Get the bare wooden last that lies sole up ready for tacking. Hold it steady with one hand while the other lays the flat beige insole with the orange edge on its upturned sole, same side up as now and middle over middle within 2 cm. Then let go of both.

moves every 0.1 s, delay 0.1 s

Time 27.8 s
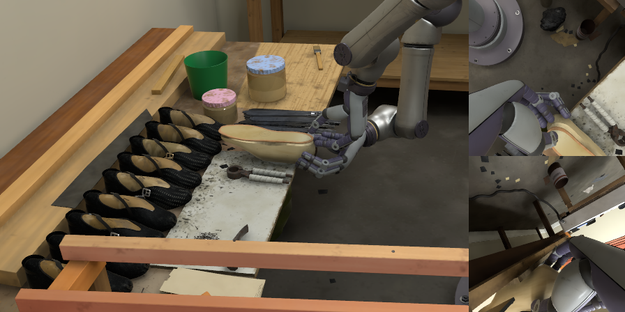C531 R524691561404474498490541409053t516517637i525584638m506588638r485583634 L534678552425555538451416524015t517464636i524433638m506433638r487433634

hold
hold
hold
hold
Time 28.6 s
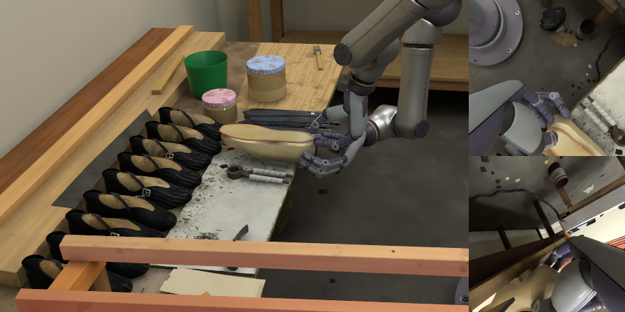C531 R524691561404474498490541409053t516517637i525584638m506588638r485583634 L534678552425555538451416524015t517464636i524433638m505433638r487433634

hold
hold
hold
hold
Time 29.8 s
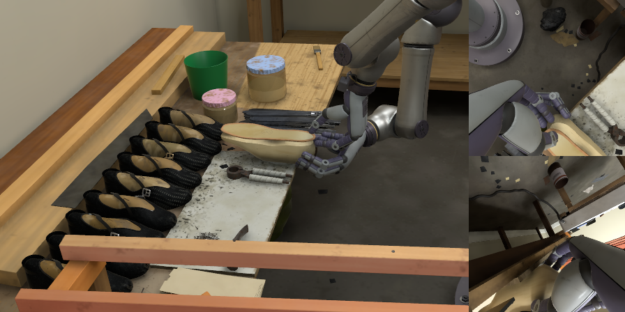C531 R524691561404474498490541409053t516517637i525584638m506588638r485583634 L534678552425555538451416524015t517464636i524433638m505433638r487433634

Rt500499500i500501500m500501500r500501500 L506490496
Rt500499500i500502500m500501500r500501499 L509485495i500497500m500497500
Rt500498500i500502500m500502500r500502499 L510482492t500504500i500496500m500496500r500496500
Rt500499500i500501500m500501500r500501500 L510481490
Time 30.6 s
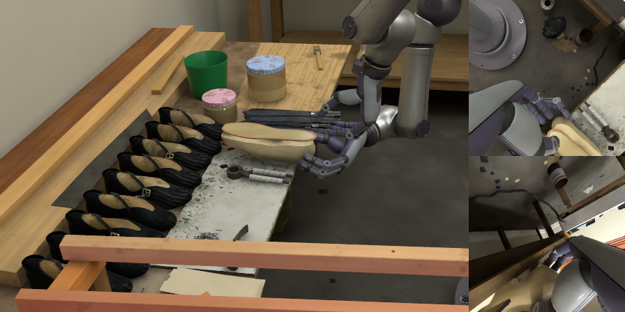C531 R525691560404474498491541409062t516512637i526589638m505592638r485588634 L540665546425554538451416524031t516472636i525424638m506424638r486424634

R518499494t500495500i501506500m500504500r499506500 L505481485
R522498492t500498500i500502500m500501500r500502500 L505482485r500499500
R524497491t500494500i501506500m500506500r499506500 L504485487
R525498491 L502488489
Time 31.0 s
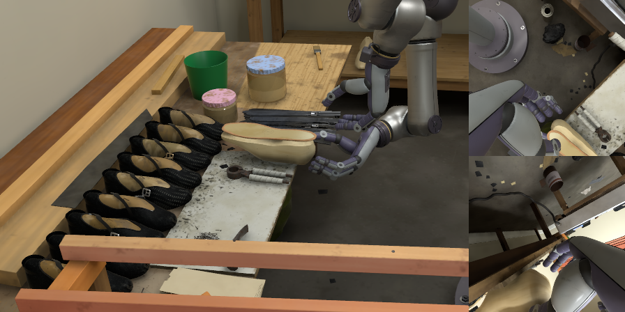C531 R534690557403474498491541409071t516508637i526595638m505595638r484595634 L543656538425554538451416524040t516477636i525420638m506420638r486419634

R522498492500500501500 L501492492
R520498493 L501495495
R515499495i500501500
R509499497 L500500499
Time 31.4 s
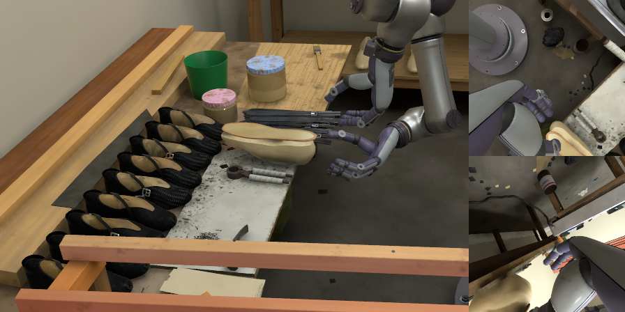C531 R543689553404473498490541409079t516504637i527599638m505600638r484600634 L543653535425555538451416524040t516477636i525420638m506420638r486419634

R504500498
hold
hold
hold
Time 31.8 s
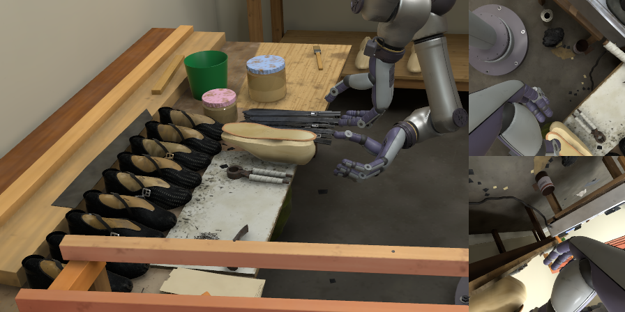C531 R545689552404473498490541409080t516503637i527599638m506600638r484600634 L543653535425555538451416524040t516477636i525420638m505420638r486419634

R501499502501502498500 L500501499t500506500i501494500m500494500r499494500
R503498505502505496500 L500502498501499499500t500512500i501489500m500488500r499489500
R506495509502509492500 L500505497502497498500t500516500i501485500m500484500r499485500
R508493512502513489500 L500509495504495498500i501489500r499489500
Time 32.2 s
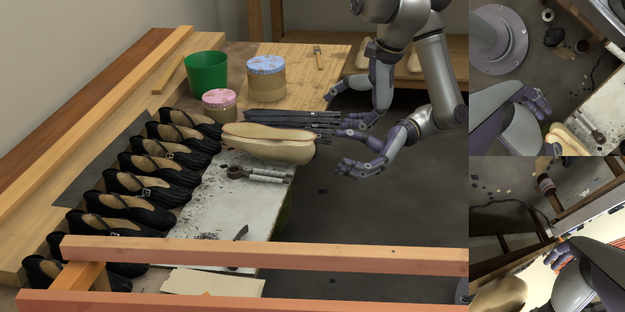C531 R546688555402480505487544411080t516503637i527599638m506600638r484600634 L543654534425555537449417522061t516487636i526410638m505409638r485409634

R510492515501518487500 L500512493505494497500m500494500
R511491518500521486500 L500514492506493497500
R510490519498523486500 L500515493507492497500
R508489520496525488500 L500516493508491496500
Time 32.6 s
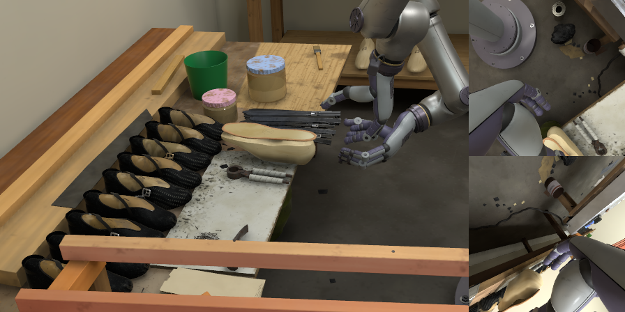C531 R551686562404497529474547416080t516503637i527599638m506600638r484600634 L543659532424555534445417511073t516493636i527404638m505403638r484403634

R506488520494526489500 L500517494509490496500
R503487521492527490500 L499517495509490497500
R499487521490528492500 L499517496509490497500
R496487521489528494500 L499517498509490497500
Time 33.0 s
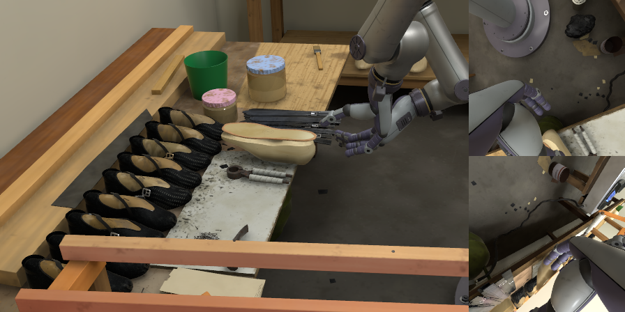C531 R554681572423517561451545426080t516503637i527599638m506600638r484600634 L543667529422556529440421492073t516494636i527404638m505403638r484403634

R490487520487528495500 L498517499509489498500
R486487519485529496500 L498517501510489498500
R481487517483529498500 L497515503510490499500
R476487514482528500500t500497500i500503500m500503500r500503500 L496514505510490499500
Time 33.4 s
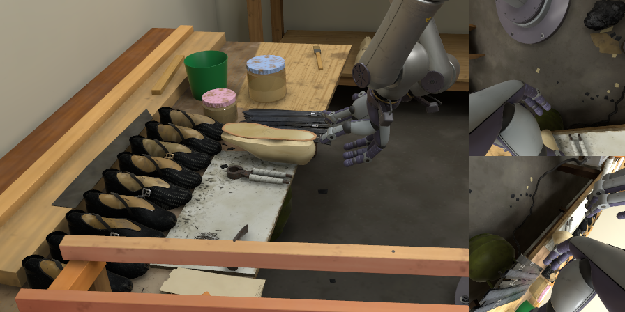C531 R550676583460539583422534447080t516503637i527599638m506600638r484600634 L542675529420554524441426468073t516494636i527404638m505403638r484403634

R473489512481528501500 L497514507510491499500
R472491509479528502500 L496513509510491500500
R471492507478528504500t500496500i500504500m500504500r500504500 L496512511510491500500
R471493506477527505500t500497500i500503500m500503500r500503500 L495510512510492501500
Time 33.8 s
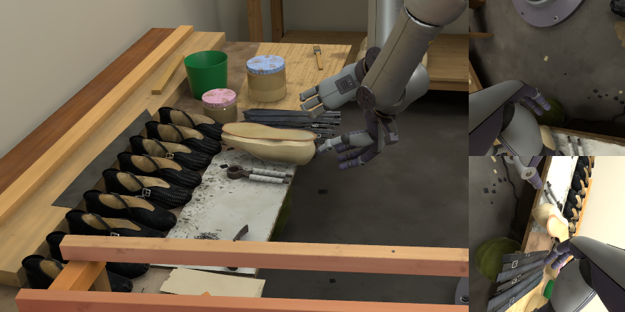C531 R540673587493563577404518476087t516500637i527603638m505603638r484603634 L540681533417552519446433449073t516494636i527404638m506403638r484403634

R471495504476526506500t500494500i501506500m500506500r499506500 L496509513510493501500
R471496503475526507500t500498500i500502500m500502500r500503500 L496509514509493501500
R474498502475525508500t500493500i501507500m500507500r499507500 L496507515508494502500
R474500502474525510500i500504500 L497506515508494502500
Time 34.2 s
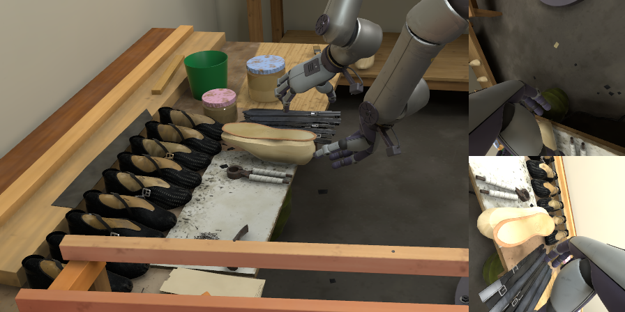C531 R528672587509587548401504511098t516494637i528608638m506608638r483609634 L538684539414548517454440435073t516494636i527404638m505403638r484403634

R475503501473525511500i500504500 L497505516508495502500
R477506499473523511500 L498504516508496502500
R478509498477519510500 L498504515507496502500
R481513496483514507500 L498503513506496502500
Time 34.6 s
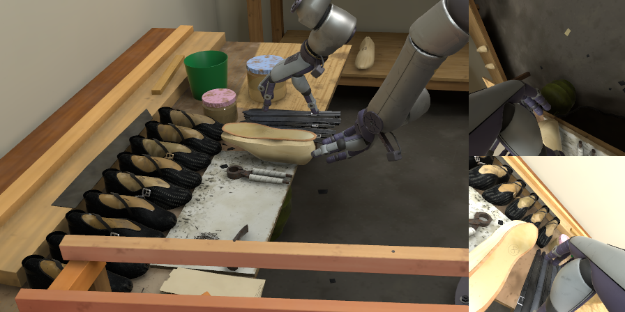C531 R517675586504600509411499545106t516490636i528612638m506613638r483613634 L537686546412544516460447425073t516494636i527404638m506403638r484403634

R487515495490507504500 L500502511505498502500
R492514496 L500501508504499502500
R496510497 L500500505502499501500
R498507498 L500500503
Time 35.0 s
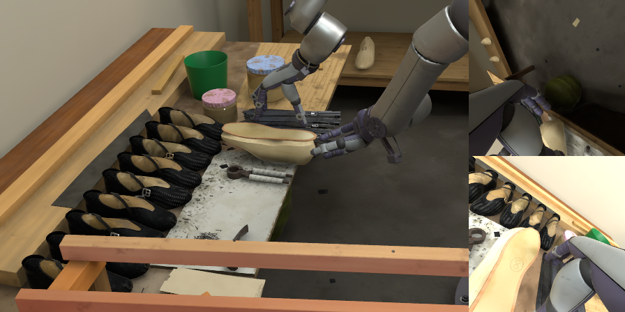C531 R513680583501600500414501550106t516490636i528612638m505613638r483613634 L536687550410541515464451421073t516494636i527404638m505403638r484403634

L500500502501500500500
hold
hold
L498501501t500499500i500501500m500502500r500501500
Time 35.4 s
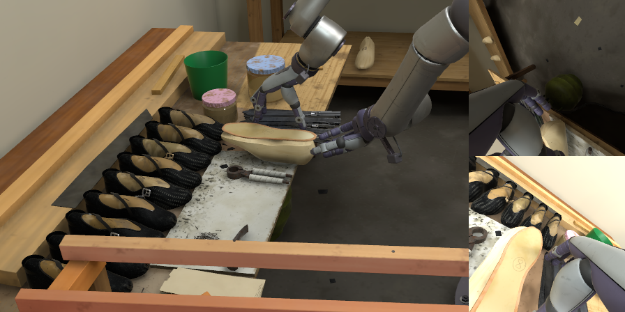C531 R512681583500600500413500550106t516490636i528612638m505613638r483613634 L536687551410541516464452420073t516494636i527404638m505403638r484403634

R500500499 L495502502
R499499498500501500500 L492503504
R498499497 L489504506
R498499497 L487504507
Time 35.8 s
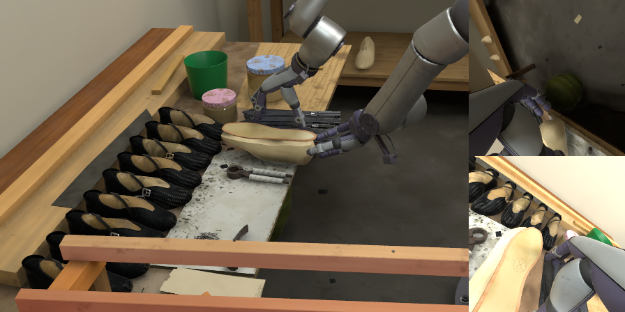C531 R512681583500600500414500551106t516490636i528612638m506613638r483613634 L534688552410541516464452420071t516493636i527405638m505405638r484404634

R498498497 L487504506
L489503505
R499499498500500501500 L491502504t500498500i500502500m500502500r500502500
L493500503t501494501m500501500
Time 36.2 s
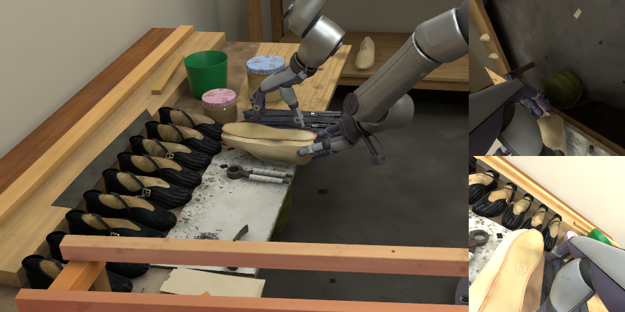C531 R511680582500600500414500551106t516490636i528612638m505613638r483613634 L528690554410541515464451420070t516492636i526405638m505405638r484405634

R499499499 L495500501t500498500m500501500
hold
hold
Lt500501500
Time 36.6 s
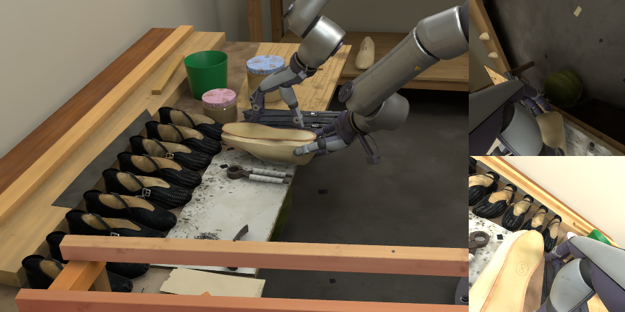C531 R511680581500600500414500551106t516490636i528612638m505613638r483613634 L526690555410541515465451420067t516490636i526407638m506406638r484406634

Lt500494500i499506500m500506500r500505500
Lt500488500i499511500m500511500r501511500
Lt500487500i499512500m500512500r501512500
Lt500499500i500501500m500501500r501506500
Lt500497500i500500499m500499500r500502500
